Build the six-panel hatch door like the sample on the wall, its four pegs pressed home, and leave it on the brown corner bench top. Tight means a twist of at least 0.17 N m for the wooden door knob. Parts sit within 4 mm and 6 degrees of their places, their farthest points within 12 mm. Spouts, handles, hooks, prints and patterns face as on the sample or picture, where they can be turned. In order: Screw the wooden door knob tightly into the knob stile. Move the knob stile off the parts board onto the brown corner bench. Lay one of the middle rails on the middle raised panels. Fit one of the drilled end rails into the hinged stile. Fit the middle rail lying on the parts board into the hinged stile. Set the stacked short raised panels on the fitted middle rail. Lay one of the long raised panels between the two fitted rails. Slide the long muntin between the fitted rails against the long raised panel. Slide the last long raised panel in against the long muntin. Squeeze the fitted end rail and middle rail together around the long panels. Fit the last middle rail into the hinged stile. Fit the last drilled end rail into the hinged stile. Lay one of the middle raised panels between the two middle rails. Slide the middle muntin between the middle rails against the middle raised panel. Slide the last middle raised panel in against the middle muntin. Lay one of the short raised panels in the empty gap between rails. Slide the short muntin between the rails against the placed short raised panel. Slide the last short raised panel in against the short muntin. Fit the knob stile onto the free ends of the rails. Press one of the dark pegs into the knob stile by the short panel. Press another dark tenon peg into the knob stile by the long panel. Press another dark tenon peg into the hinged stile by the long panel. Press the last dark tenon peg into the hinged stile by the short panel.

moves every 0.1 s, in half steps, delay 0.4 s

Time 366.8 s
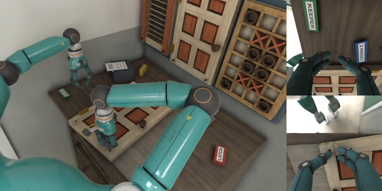C540 R474669377501600499432501573012t500486645i512515646m488514646e545597360 L435664460516597484571500571018t500518646i512483647m488483647e378621414

R545468526t500508497
R571474544t500510496e546508461
R589482556e549514458
R597486562e544518462
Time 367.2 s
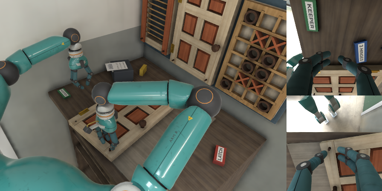C540 R475666378501600499432501573026t500472649i512516646m488516646e546597360 L435664460516597484571500571018t500518646i512483647m488483647e378621414

R600492563500500500500
R600498563
R600500563
R600502563
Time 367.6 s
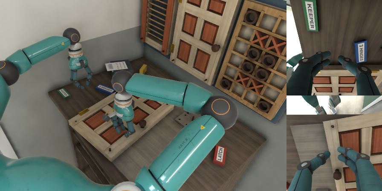C540 R492661388500600499432501573017t500482646i512516646m488516646e555599352 L435663460516597484571500571018t500518646i512483647m488483647e378621414

R599504566e511514494
R599506566e504512502
R600506563e500514510
R598506564e494516519
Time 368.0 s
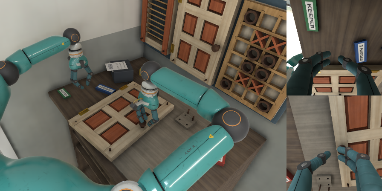C540 R514660402500600499432501573016t500482645i512516646m488516646e562604346 L435663460516598484571500571018t500518646i512483647m488483647e378621414

R598506564503500500500e491516524
R598508564e484518535
R592510559e477518542
R578512554
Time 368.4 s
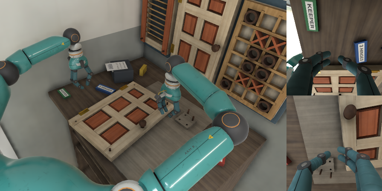C540 R536661416500600499432501573016t500482645i512516646m488516646e563608347 L435664460516598484571500571018t500518646i512483647m488483647e378621414

R554520539
R530524523
R513516510
hold
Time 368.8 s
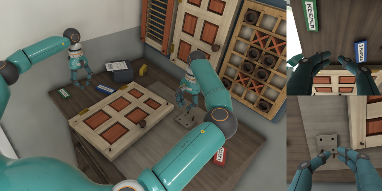C540 R558663430499600499432500574016t500482645i512516646m488516646e560611354 L435663460516598484571500571018t500518646i512483647m488483647e378621414

hold
hold
hold
R500510503
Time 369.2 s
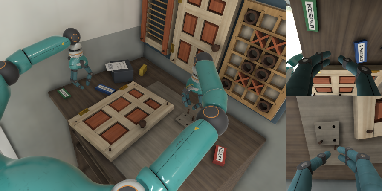C540 R564667434500600500432500573016t500482645i512516646m488516646e556615360 L435664460516598484571500571018t500518646i512483647m488483647e378621414

R498520504
R498524504
R498520501
R500518500
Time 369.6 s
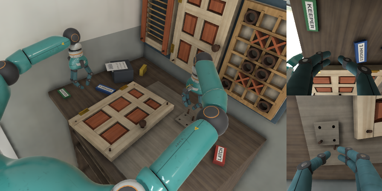C540 R564667434500600500432500573016t500482645i512516646m488516646e556615360 L435664460516597484571500571018t500518646i512483647m488483647e378621414

R500516500
hold
R500502500
hold
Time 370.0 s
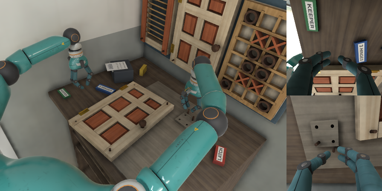C540 R563672435500600500432500573016t500482645i512516646m488516646e557617360 L435664460516597484571500571018t500518646i512483647m488483647e378621414

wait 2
Rt500505500i500496500m500496500
hold
Ri500496500m500496500
Rt500505500i500496500m500496500
Rt500505500i500496500m500496500
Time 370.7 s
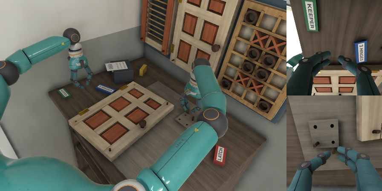C540 R563674435500600500432500573016t500483645i512516646m488516646e557618360 L435664460516597484571500571018t500518646i512483647m488483647e378621414

Rt500505500i500496500m500496500
Rt500505500i500495500m500496500
Rt500499500i500501500m500496500
Rt500499500i500501500m500496501
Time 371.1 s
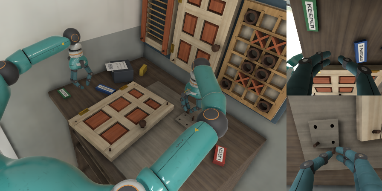C540 R563674435500600500432500573006t500488645i512511646m488512646e557618360 L435664460516597484571500571018t500518646i512483647m488483647e378621414

Rt500504498i500497498m500499499
Rt500509497i500493498m500497498
Rt500512495i500490496m500495496
Ri500489496m500495497
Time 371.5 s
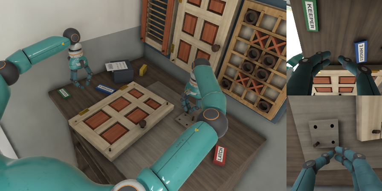C540 R563674435500600500432500573001t500491646i512510647m488507646e557618360 L435664460516597484571500571018t500518646i512483647m488483647e378621414

hold
R500496500i500488495m500497499
R500488500
R500476500
